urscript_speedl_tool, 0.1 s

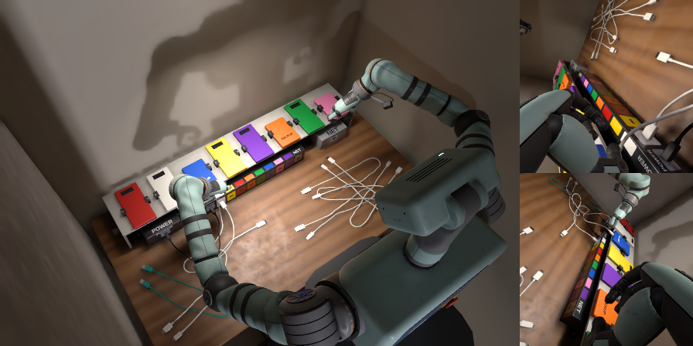R 275 1031 864, -3 100 8, -94 0 -33, 11, tips 14 22 90, 14 56 91, 5 37 63. L -109 1157 663, -15 95 27, -88 0 -48, 11, tips 14 -23 90, 14 -56 91, 6 -37 62. Base. Camera 2074, 2 84 54, 100 -2 0

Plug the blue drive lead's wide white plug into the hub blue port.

speedl(in_tool([0.000, 0.000, 0.000, 0.00, 0.00, 0.00]), a=5) # right
rq_move(219) # right
set_thumb([0.000, 0.000, 0.000]) # right
set_index([0.000, 0.000, 0.000]) # right
set_middle([0.000, 0.000, 0.000]) # right
speedl(in_tool([0.097, -0.118, -0.041, 0.31, -0.01, 0.99]), a=5) # left
rq_move(222) # left
set_thumb([0.000, 0.000, 0.000]) # left
set_index([0.000, 0.000, 0.000]) # left
set_middle([0.000, 0.000, 0.000]) # left
set_base([0.000, 0.000, 0.00])
